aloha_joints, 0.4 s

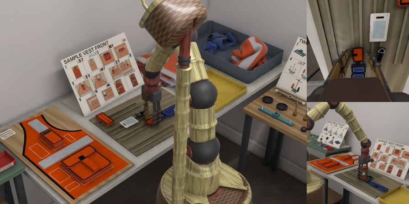R joints 19 10 28 104 0 37 -109, 503 -165 36, 0 0 -100, 100 0 0, 56. Torso joints 116. Base. Camera -856 1086 1450, 60 -55 -58, -68 -74 1
[0.337, 0.179, 0.488, 1.819, -0.004, 0.650, -1.902, 0.42, 0.116, 0.000, 0.000, 0.000]

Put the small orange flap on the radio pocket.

[0.340, 0.183, 0.491, 1.818, 0.003, 0.643, -1.905, 0.23, 0.116, 0.000, 0.000, 0.000]
